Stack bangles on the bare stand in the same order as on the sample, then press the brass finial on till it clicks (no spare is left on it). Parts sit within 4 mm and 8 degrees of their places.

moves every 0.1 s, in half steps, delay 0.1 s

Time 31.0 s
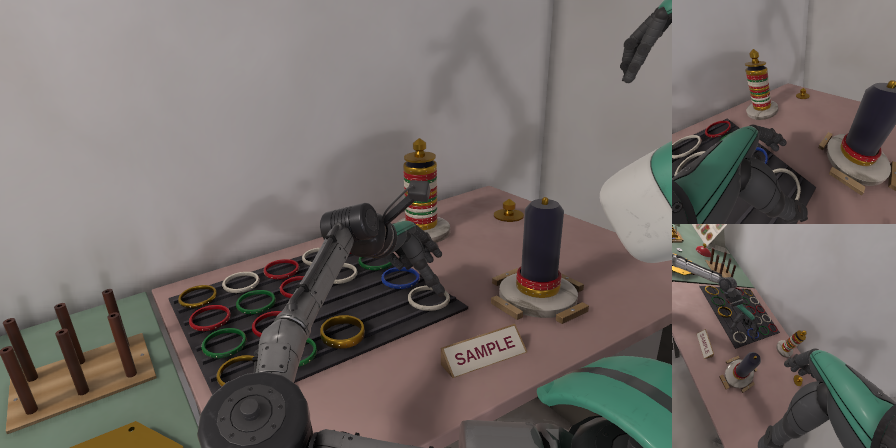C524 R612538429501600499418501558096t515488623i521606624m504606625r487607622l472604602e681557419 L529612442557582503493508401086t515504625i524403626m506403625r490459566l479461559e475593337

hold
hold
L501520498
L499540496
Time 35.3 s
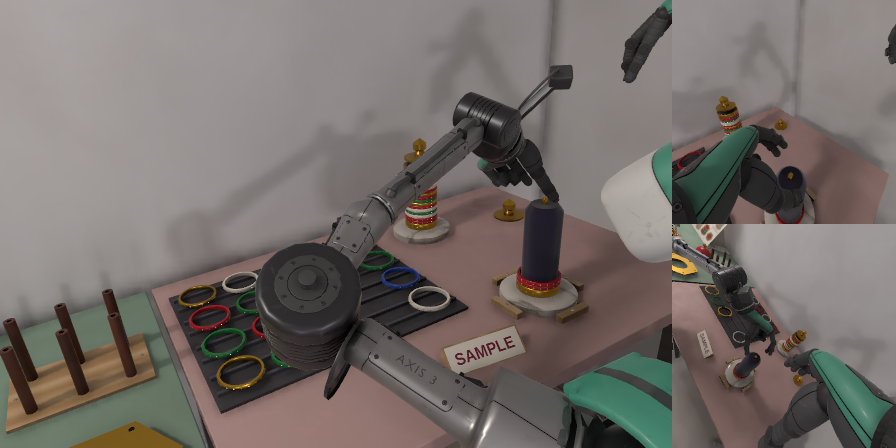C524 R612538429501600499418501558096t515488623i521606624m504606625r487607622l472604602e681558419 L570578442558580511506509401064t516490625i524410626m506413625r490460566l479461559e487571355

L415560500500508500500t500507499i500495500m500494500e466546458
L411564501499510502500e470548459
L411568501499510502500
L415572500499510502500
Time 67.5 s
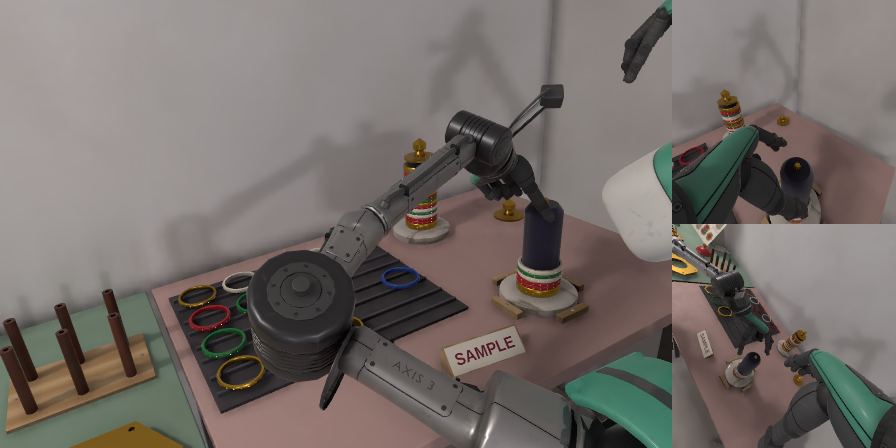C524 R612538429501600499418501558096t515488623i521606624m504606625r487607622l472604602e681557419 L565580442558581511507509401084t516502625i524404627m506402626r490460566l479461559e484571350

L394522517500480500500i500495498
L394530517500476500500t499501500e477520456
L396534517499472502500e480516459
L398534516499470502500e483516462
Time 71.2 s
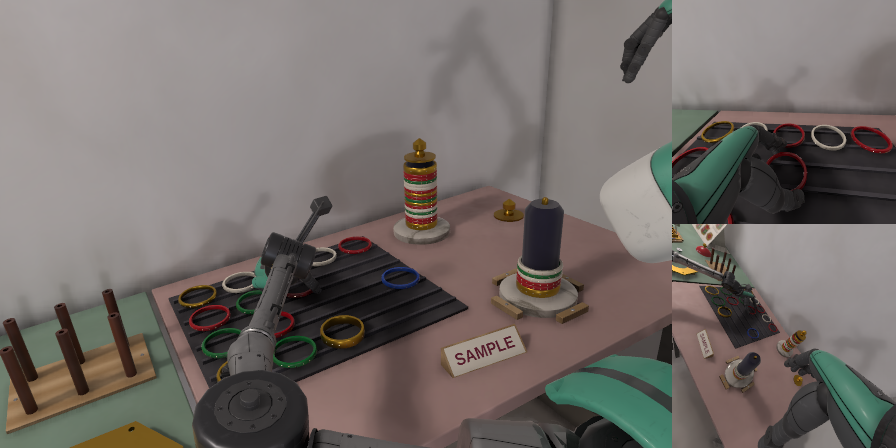C524 R612538429501600499418501558096t515488623i521606624m504606625r487607622l472604602e681558419 L471622458530582549578509438066t518488626i523404627m504411626r490460566l479461559e474589333

hold
L502482499e501488502
L509462498e502482501
L524438496e502478499
L539428494498502499500e503478503
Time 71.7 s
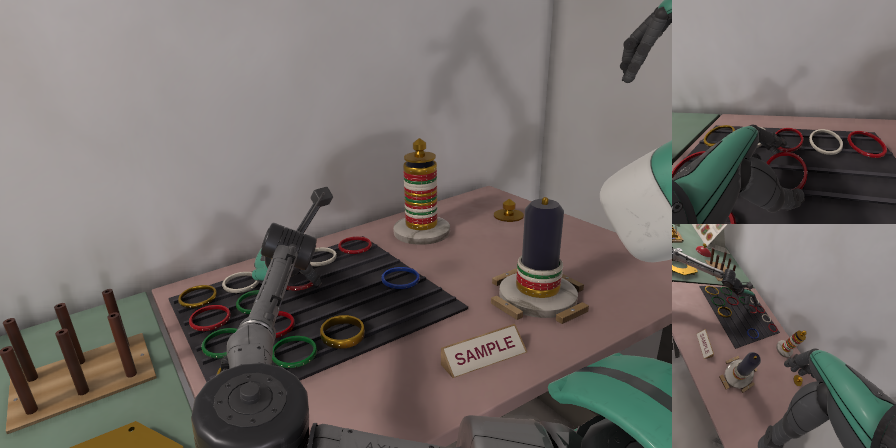C524 R612538429501600499418501558096t515488623i521606624m504606625r487607622l472604602e681557419 L472617458530582549578509438066t518488626i523404627m504410626r490460566l479461559e475587333

L556420492500510500500e504474501
L572426488500518500500
L578432486500522500500
L583438485500522500500
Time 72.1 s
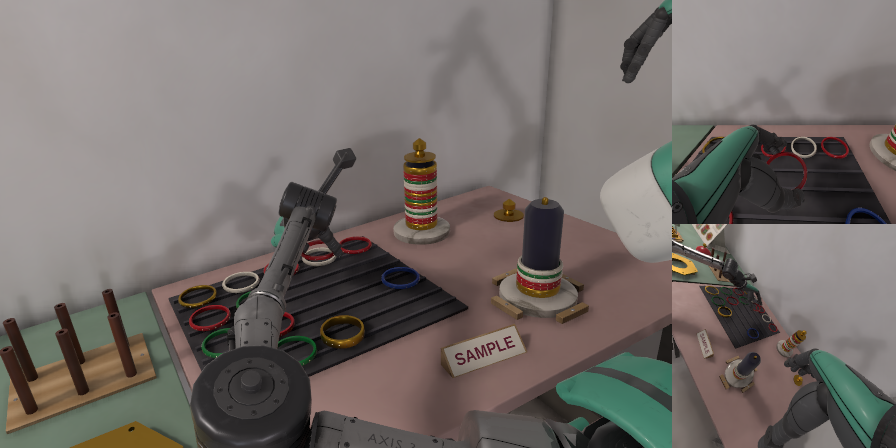C524 R612538429501600499418501558096t515488623i521606624m504606625r487607622l472604602e681557419 L485601456534582546572509432066t518488626i523403627m504410626r490460566l479461559e475582333

L589446487501524498500
L591450485499528498500
L591456485499528498500e509478511
L595458486501530498500
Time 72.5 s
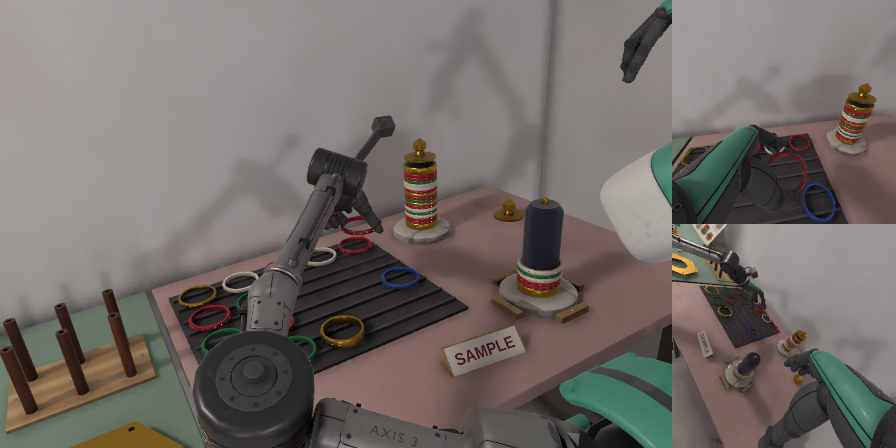C524 R612538429501600499418501558096t515488623i521606624m504606625r487607622l472604602e681557419 L506589452543582538557508418066t518488626i523403627m504410626r490460566l479461559e477578335

L595462484501530498500
L597466485500530500500
L597470485500530500500
L599474485501530498500
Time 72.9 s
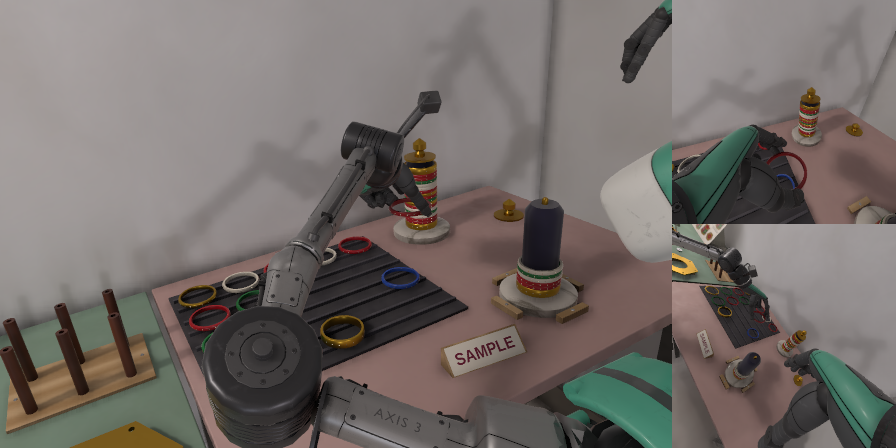C524 R612538429501600499418501558096t515488623i521606624m504606625r487607622l472604602e681557419 L527581449551582528538508408066t518488626i523403627m504410626r490460566l479461559e479575340

L599476485501528498500e514484526
L600478484501526498500e517480529
L602482484501524498500e520482534
L602488484501524498500e520486534
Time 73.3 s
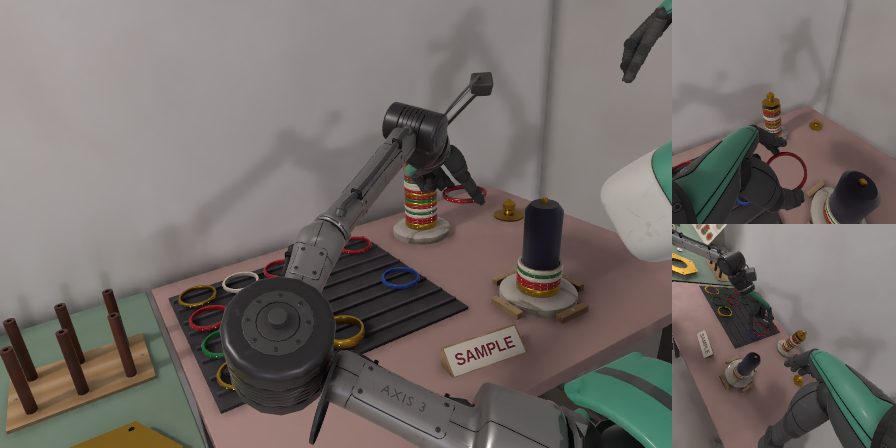C524 R612538429501600499418501558096t515488623i521606624m504606625r487607622l472604602e681557419 L549577446556581518519508402066t518488626i523403627m504410626r490460566l479461559e482571346

L602490484501522498500
L599492485500518500500
L585496486500510500500
L563500488
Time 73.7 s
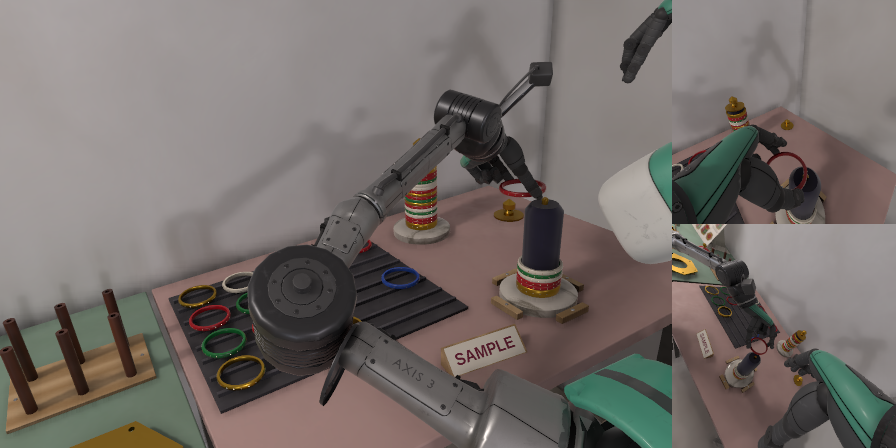C524 R612538429501600499418501558096t515488623i521606624m504606625r487607622l472604602e680558419 L570576442558581510507508401066t518488626i524403627m504410626r490460566l479461559e487568354

L533500492
hold
L500500500501500498500
hold
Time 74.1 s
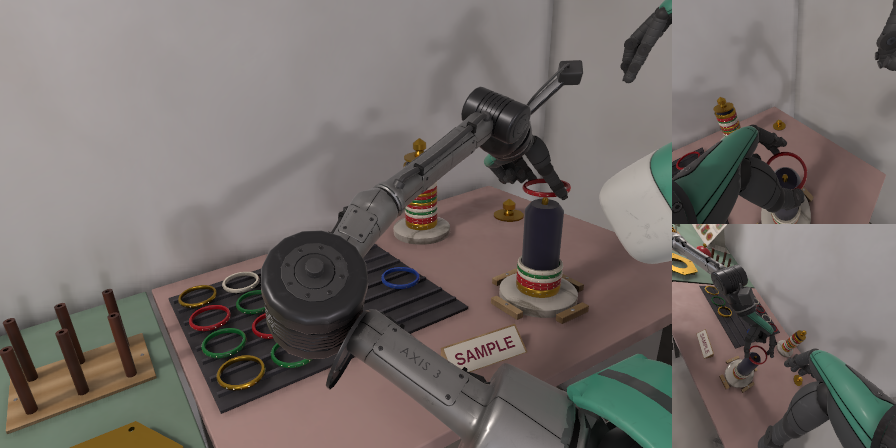C524 R612538429501600499418501558096t515488623i521606624m504606625r487607622l472604602e680558419 L574576442558581511507508401066t518488626i524403627m504410626r490460566l479461559e489567355

hold
L498514499
L499530498e493506494
L499544498e491510494
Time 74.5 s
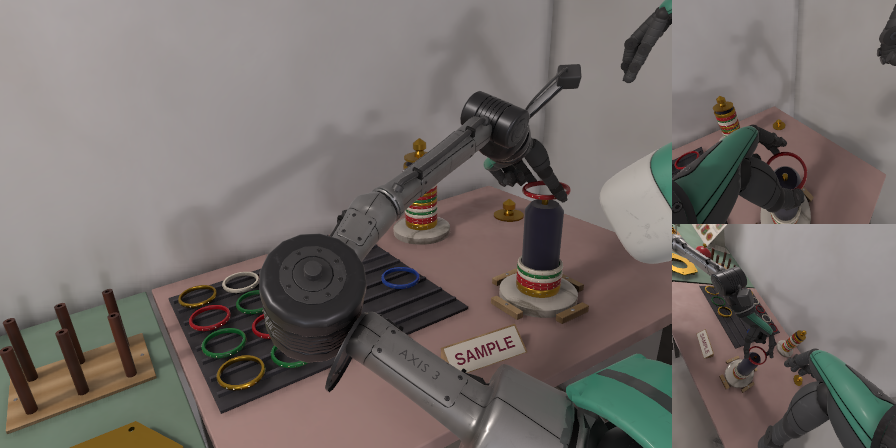C524 R612538429501600499418501558096t515488623i521606624m504606625r487607622l472604602e680558419 L574578442558580511507508401066t518488626i524403627m504410626r490460566l479461559e488568355

L501552498e493512496
L500572500
L500586500
L499586498
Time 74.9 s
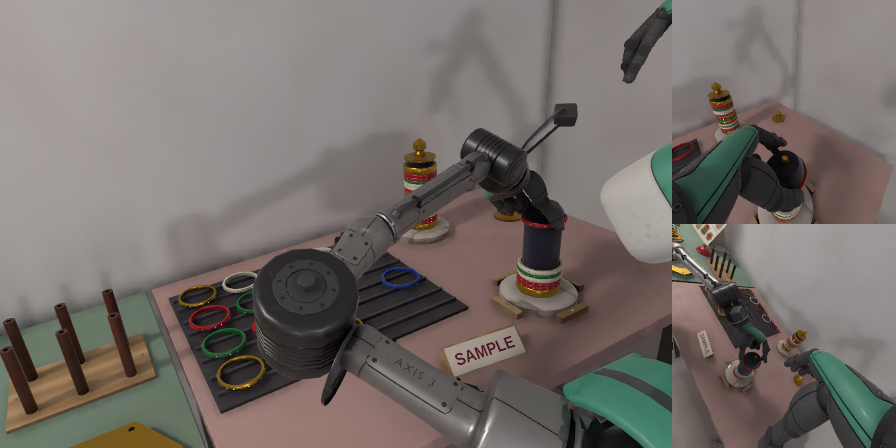C524 R612538429501600499418501558096t515488623i521606624m504606625r487607622l472604602e681558419 L574591442558581511507508401066t518488626i524403627m504410626r490460566l479461559e486571354

L501576496
L501560496i500501500e496518501
L503540497e498506499
L503520497e498504499
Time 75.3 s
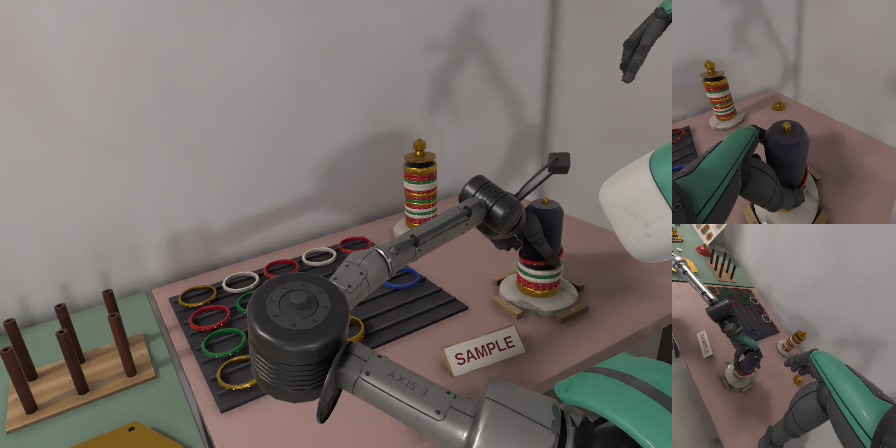C524 R612538429501600499418501558096t515488623i521606624m504606625r487607622l472604602e681558419 L573606442559580511507508401067t519488626i523402627m504410626r490460566l479461559e484577354

Lt498494500i500499500
hold
hold
Lt499496500m500504500
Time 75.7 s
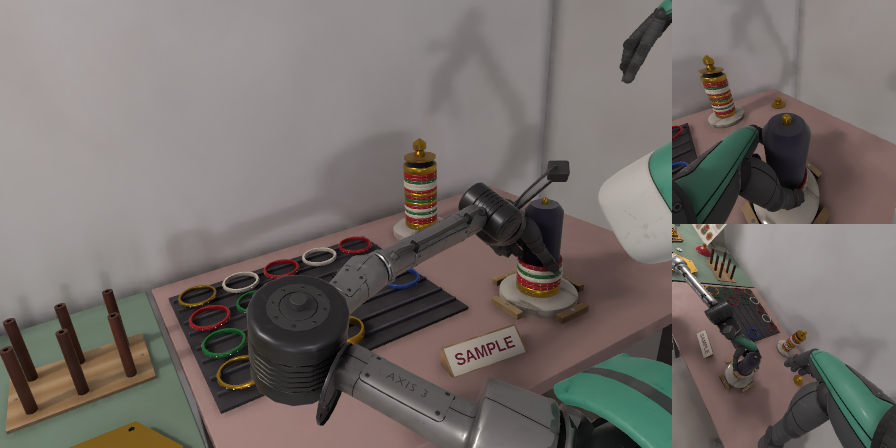C524 R612538429501600499418501558096t515488623i521606624m504606625r487607622l472604602e680558419 L573608442559580511507508401067t518488626i523401627m504410626r490460566l479461559e484578354

L502496499t500498500m500501500
L501490498t501500500m500499500
L497478497t500501500i501500500m500499500
L494454498t500502500i500499500m500498500
